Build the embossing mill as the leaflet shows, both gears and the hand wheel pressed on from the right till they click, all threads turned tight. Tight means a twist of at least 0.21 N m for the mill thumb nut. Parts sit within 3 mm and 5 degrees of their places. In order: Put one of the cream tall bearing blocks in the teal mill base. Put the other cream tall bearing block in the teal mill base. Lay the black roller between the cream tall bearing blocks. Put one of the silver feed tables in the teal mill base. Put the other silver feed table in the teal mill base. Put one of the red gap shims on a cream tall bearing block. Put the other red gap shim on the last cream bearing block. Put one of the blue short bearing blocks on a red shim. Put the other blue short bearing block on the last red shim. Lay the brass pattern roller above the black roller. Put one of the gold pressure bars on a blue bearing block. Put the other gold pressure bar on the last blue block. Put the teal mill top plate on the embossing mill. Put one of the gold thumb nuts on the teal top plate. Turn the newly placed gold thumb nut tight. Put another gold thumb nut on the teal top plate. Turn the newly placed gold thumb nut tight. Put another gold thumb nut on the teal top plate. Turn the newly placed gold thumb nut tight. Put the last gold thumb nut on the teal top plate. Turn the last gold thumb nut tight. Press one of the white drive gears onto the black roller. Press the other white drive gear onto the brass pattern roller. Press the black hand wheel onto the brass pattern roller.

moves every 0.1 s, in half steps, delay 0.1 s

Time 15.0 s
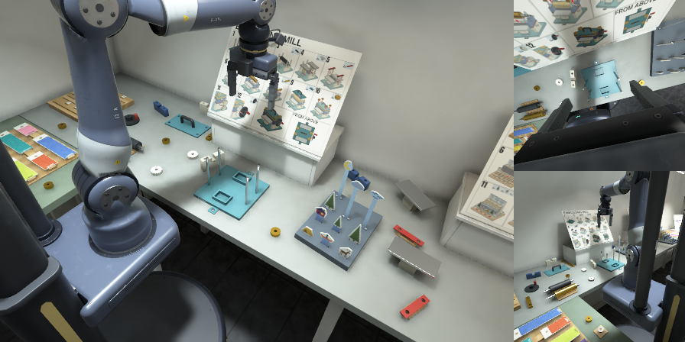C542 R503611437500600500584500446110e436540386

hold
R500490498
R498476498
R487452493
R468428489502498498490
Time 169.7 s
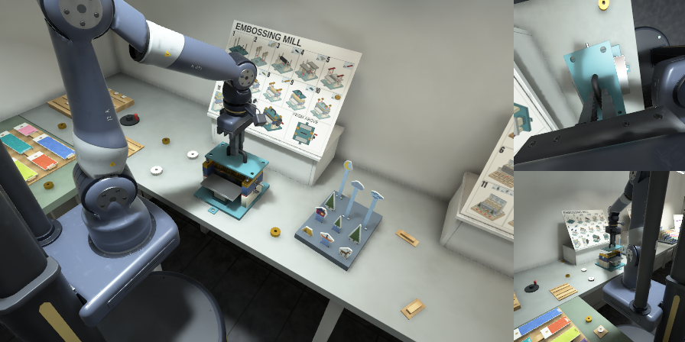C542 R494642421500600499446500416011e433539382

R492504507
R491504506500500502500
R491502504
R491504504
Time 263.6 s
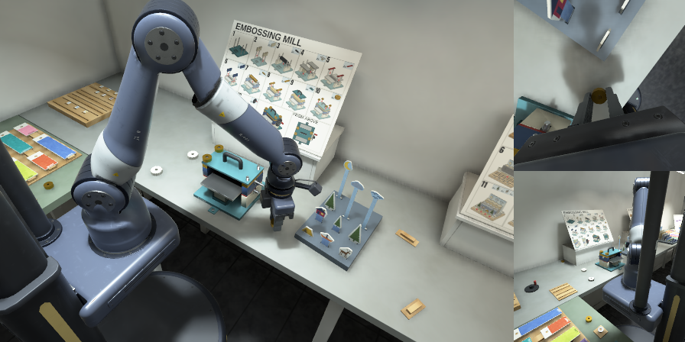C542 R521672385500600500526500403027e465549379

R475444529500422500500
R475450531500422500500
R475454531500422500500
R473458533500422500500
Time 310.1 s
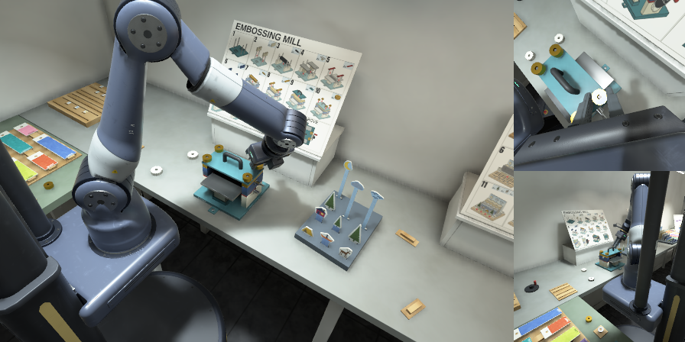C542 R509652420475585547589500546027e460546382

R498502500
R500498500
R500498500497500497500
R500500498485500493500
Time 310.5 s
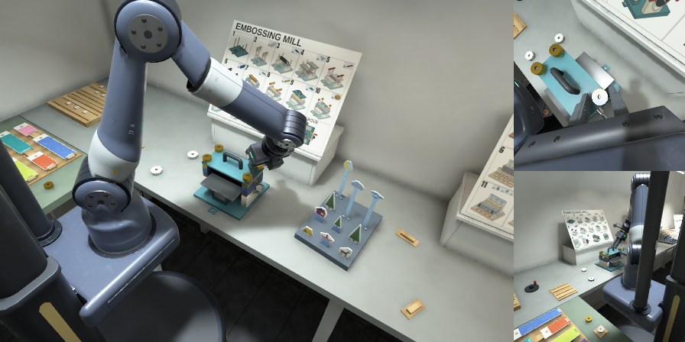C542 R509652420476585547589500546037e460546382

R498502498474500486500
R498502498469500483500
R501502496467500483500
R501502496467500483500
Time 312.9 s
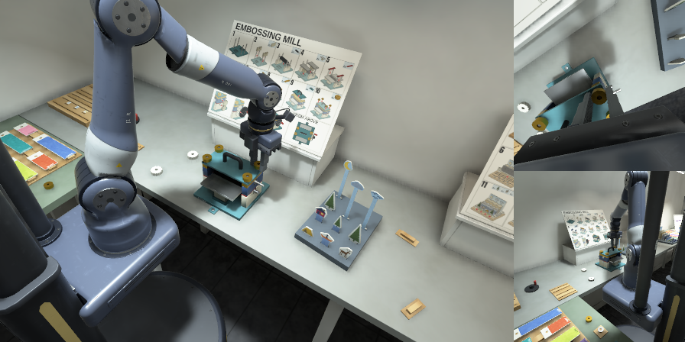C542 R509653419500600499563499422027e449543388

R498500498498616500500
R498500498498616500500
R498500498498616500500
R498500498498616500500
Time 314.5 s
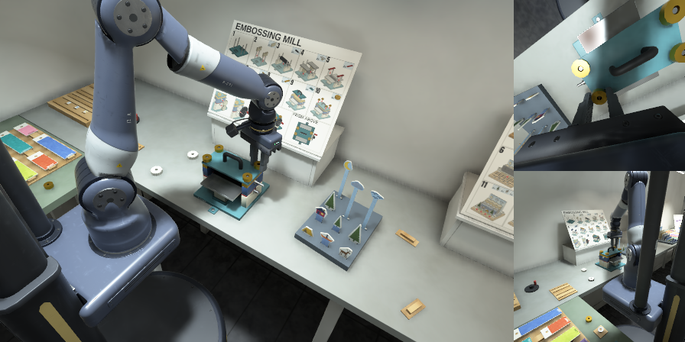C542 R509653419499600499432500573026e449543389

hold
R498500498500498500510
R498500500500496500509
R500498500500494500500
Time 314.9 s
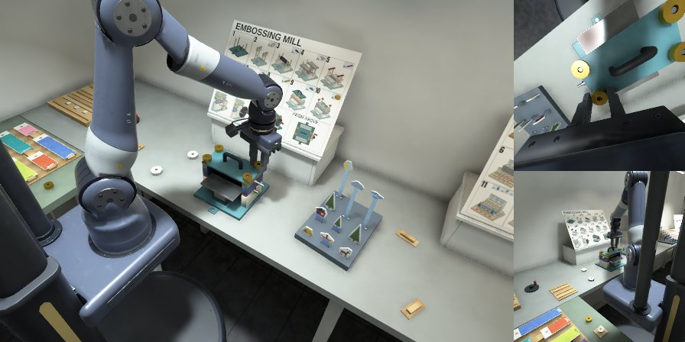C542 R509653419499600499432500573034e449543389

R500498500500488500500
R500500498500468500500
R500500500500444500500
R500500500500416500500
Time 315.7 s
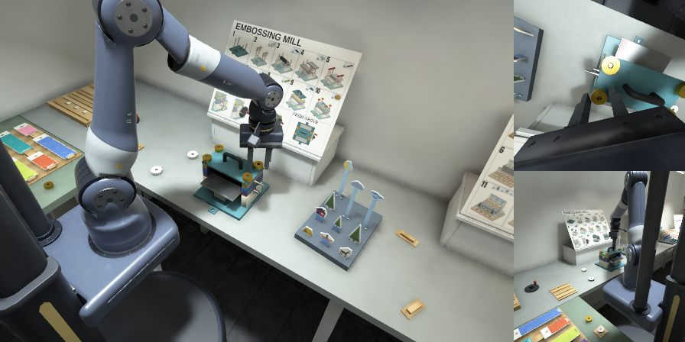C542 R509653419499600499401499486035e449543389

R498500500500386500500
R500500500500384500500
R500498500500386500500
R500498500500384502500
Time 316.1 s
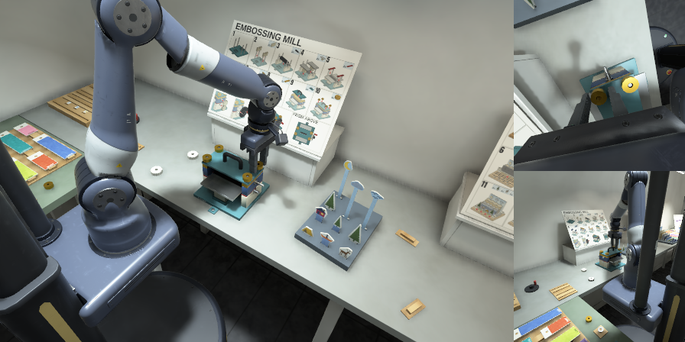C542 R509653419500600498447499415035e449543389

R500500498500384502500
R500500498502386500500
R500500500502386500500
R500500500500384500500
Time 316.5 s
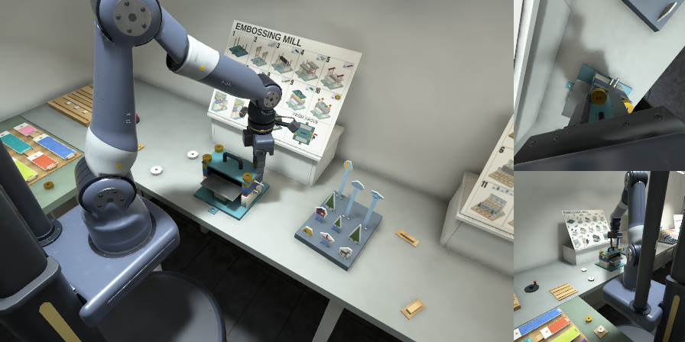C542 R509653419500600499531499405035e449543389

R500500500500384500500
R500498500500384500500
R500498500500386500500
R498500500500384500500
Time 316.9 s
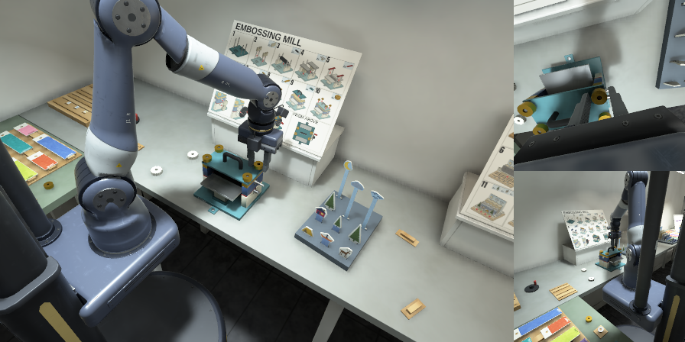C542 R509653419501600499593499463035e449543389

R498500498500384500500
R500500498500384500500
R500500500500384500500
R500500500500386502500
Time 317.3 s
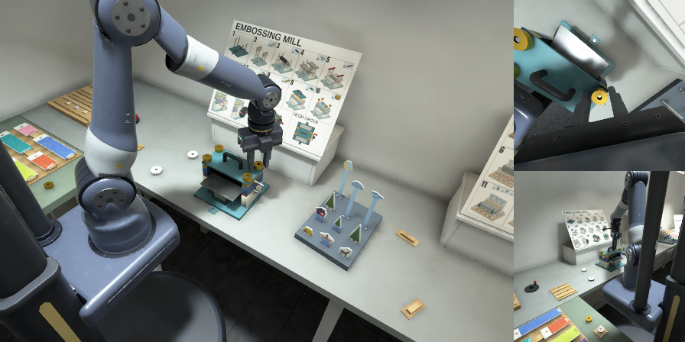C542 R509653419501600500588500548035e449543388

R498498500500384502500
R500498500502386500500
R500498500502390500500
R500500498500406500500
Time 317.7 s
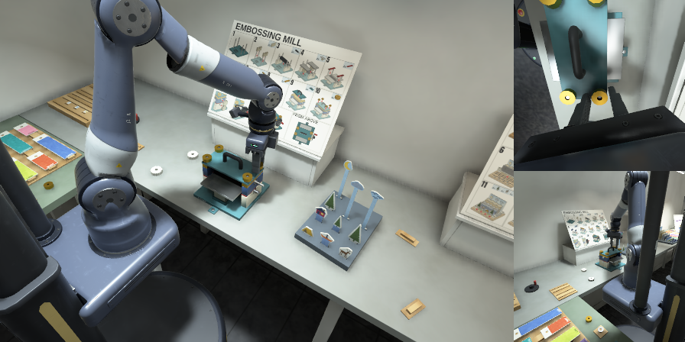C542 R509653419499600500520500598035e449543388

R498500498500430500500
R498500500500462500500
R500498500500488500500
hold
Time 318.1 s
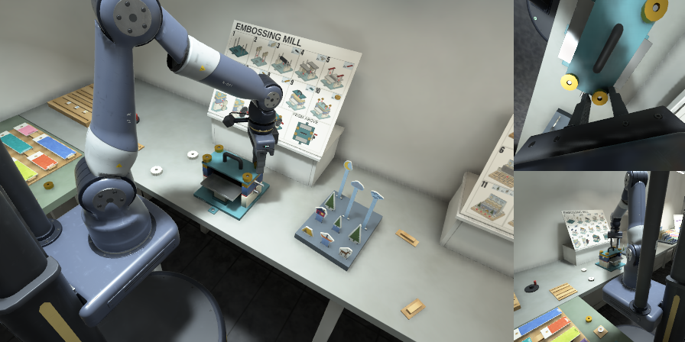C542 R509653419499600500477500597035e449543389

hold
R500500500500502500480
hold
hold
hold
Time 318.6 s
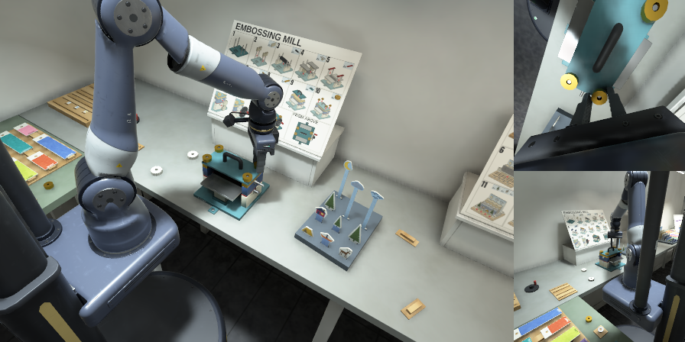C542 R509653419499600499477500597028e449543389

R498500500500504498500
R498500500500526498500
R498500500500554500500
R498500498500584500500
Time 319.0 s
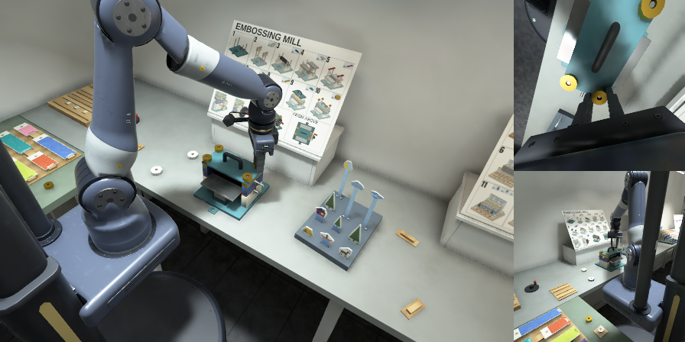C542 R509653419500600500485500599027e449543389

R498500498500606500500
R498500498500616500500
R498500498500616500500
R498500498500616500500
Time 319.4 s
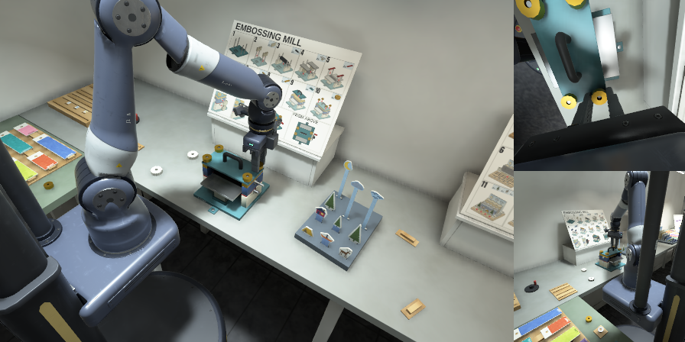C542 R509653419500600500556500583027e449543388

R498500498500616500500
R498500498500614500500
R498500498498616500500
R498500498498618500500
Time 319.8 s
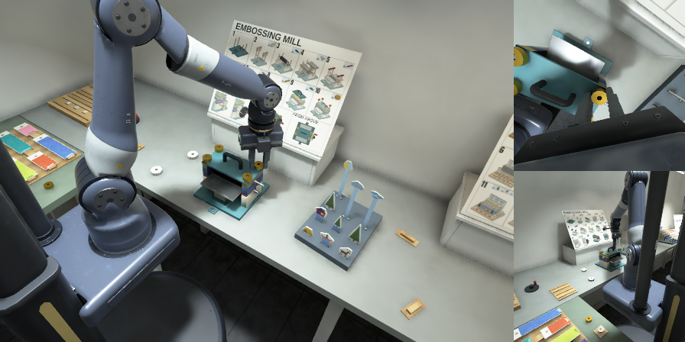C542 R509653419500600500599500510027e449543388

R498500498498616500500
R498500498498616500500
R498500498498616498500
R498500498498616498500
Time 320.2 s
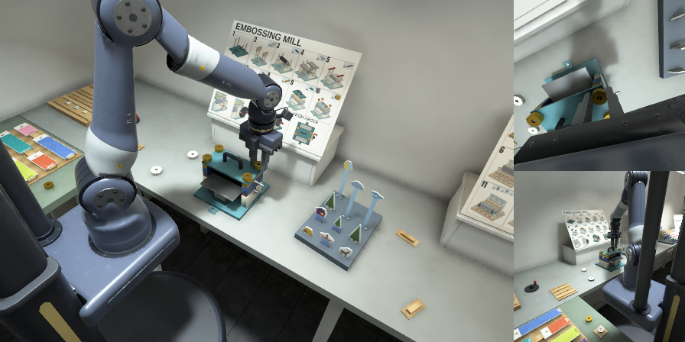C542 R510653419500600499571499429027e449543389

R498500498498616500500
R498500498498616500500
R498500498498616500500
R498500498498614500500
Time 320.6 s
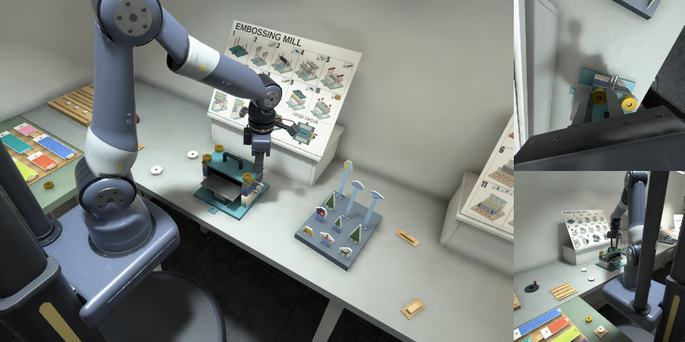C542 R510654419500600499490499401027e449543389

R498500498498616500500
R498500498500616500500
R498500498500614500500
R498500500498614500500
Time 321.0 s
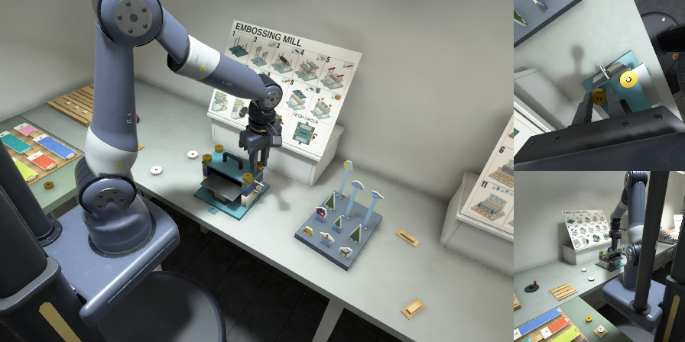C542 R510654419500600499417499445027e449543389

R498500500500618500500
R498500500500618500500
R498500500500612500500
R498500500500594500500
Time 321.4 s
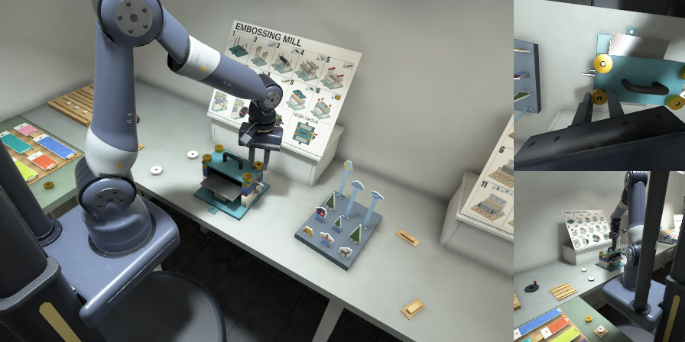C542 R509654419499600499404499528027e449543389

R498500500500570500500
R498500500500538500500
R498500500500512500500
hold
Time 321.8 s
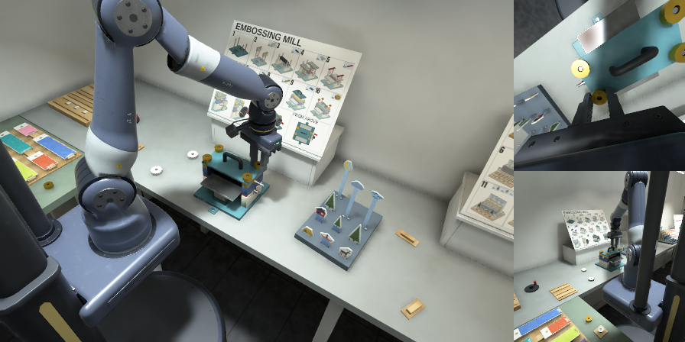C542 R509654419499600500432500573027e449543389

hold
R498500500500498500510
R498500498500498500508
R500500500500496500500
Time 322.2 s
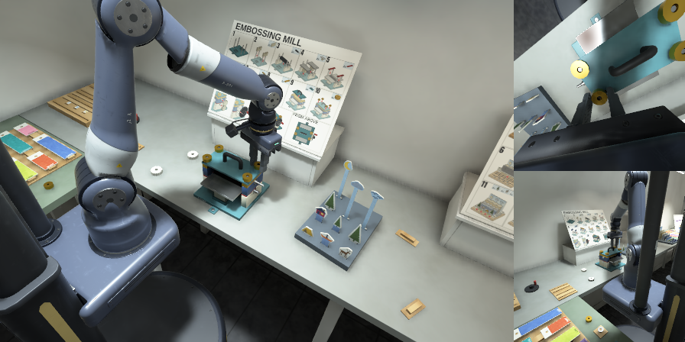C542 R509654419499600500432500574034e449543389

R500498500500488500500
R500498500500468500500
R500498498500444500500
R500500498500416500500
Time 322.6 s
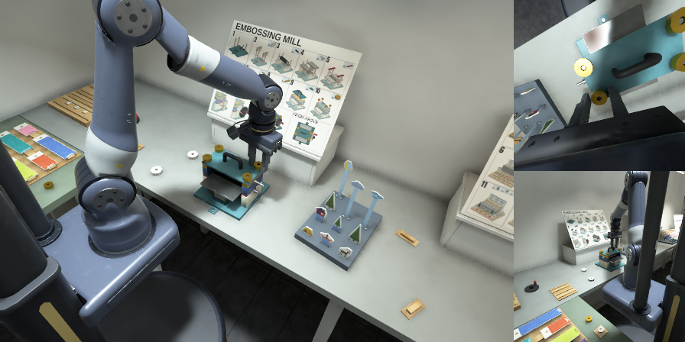C542 R509654419499600500421500561035e449543389

R500500500500396500500
R500500500500388500500
R500500500500386500500
R500500498500386502500
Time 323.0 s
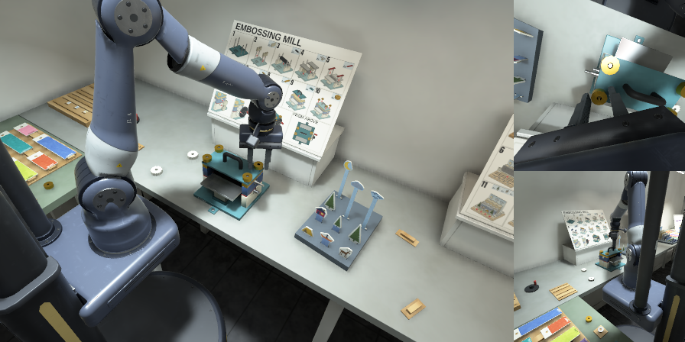C542 R509654419500600499401499487035e449543389

R500498498500384502500
R500498500502384500500
R498500500502386500500
R498500498500386500500
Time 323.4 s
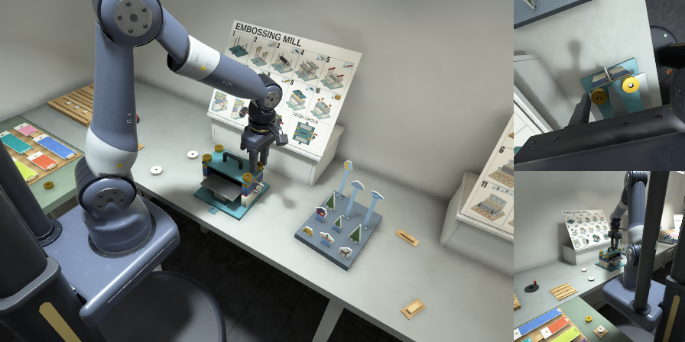C542 R509654419500600499447499415035e449543389

R500500500500386500500
R500498500500384500500
R500498500500386500500
R500500498500386500500
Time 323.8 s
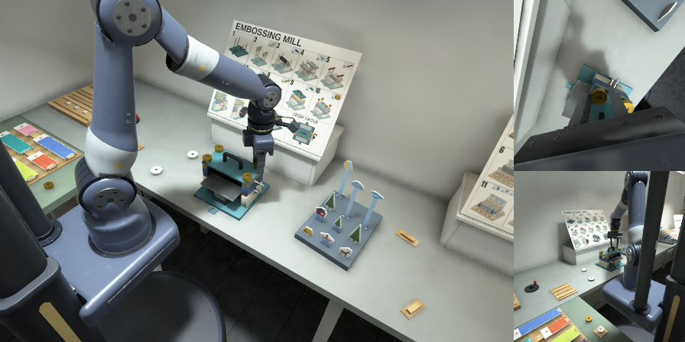C542 R509654419501600499531499405035e449543389

R500500498500386502500
R500500500500386502500
R500500500500384500500
R500500500500384500500
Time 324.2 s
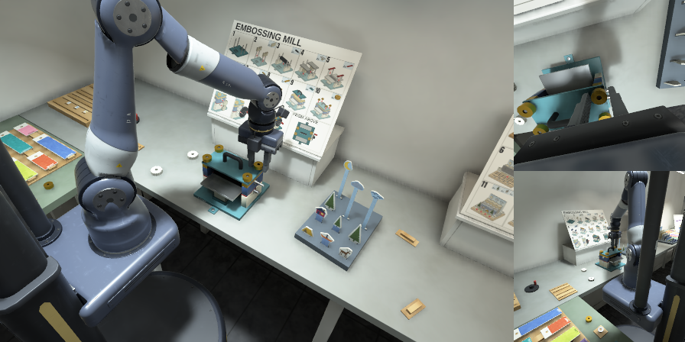C542 R510654419500600499593499462035e449543389

R498498500500386500500
R498498500500384500500
R500500500500386500500
R500500500500386500500
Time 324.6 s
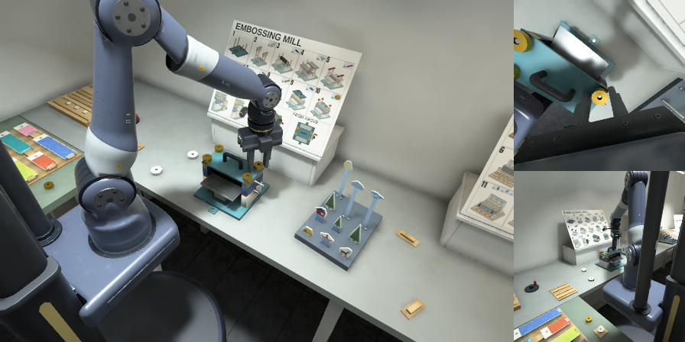C542 R509654419500600500588500547035e449543389

R500500500502386500500
R498498498502386502500
R498498498500390500500
R500500500500406500500
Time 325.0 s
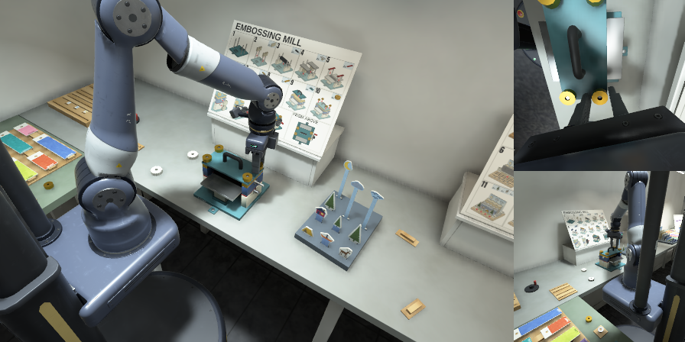C542 R509654419499600500522500598035e449543389

R500500500500430500500
R500500500500462500500
hold
hold
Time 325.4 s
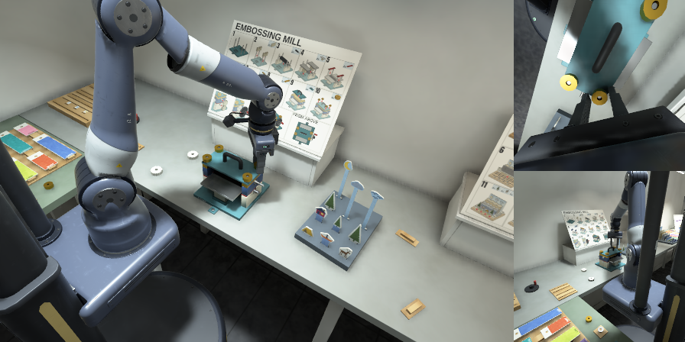C542 R509654419499600500478500598035e449543389

R500500498500500500480
hold
hold
hold
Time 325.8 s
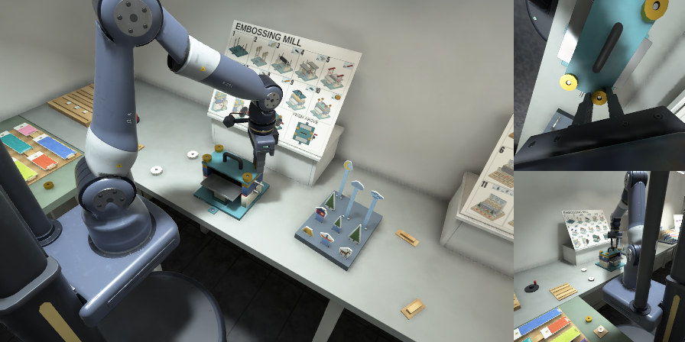C542 R509654419499600500478500598026e449543389

R500498500500504500500
R500498500500528500500
R500498500500556500500
R500498498500584500500
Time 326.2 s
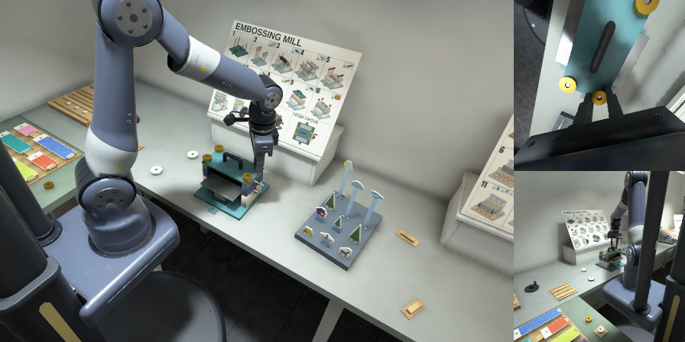C542 R509654419499600500493500600025e449543389

R500498498500604498500
R500498498500612498500
R500498498500616500500
R500498498498616500500
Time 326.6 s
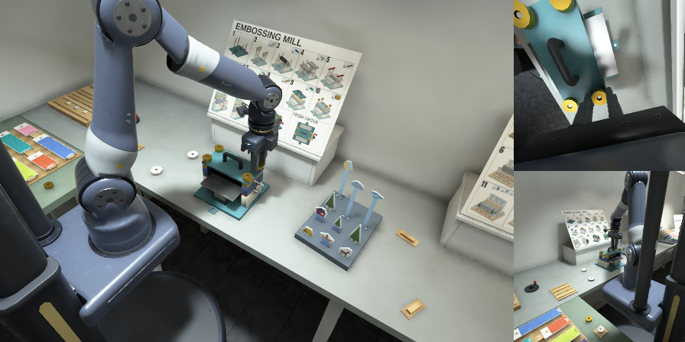C542 R509654419500600500565500576025e449543389

R500498498498616500500
R500498498498616500500
R498498498498616500500
R498498498498616500500
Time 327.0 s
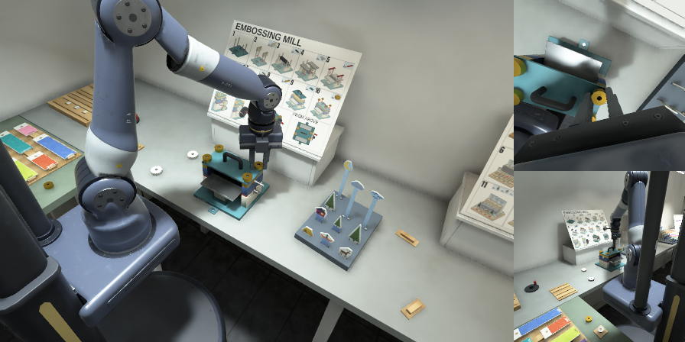C542 R510654419500600500600500498025e449543389

R498498498498616500500
R498498498498616500500
R498498498498614500500
R498498498498616500500
